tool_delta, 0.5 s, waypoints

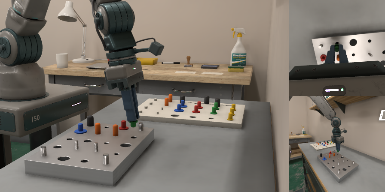R -27 230 835, 17 98 -6, -31 0 -95, 10. Camera 315, 0 22 98, 100 0 0

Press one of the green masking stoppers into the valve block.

R497500523500500500490
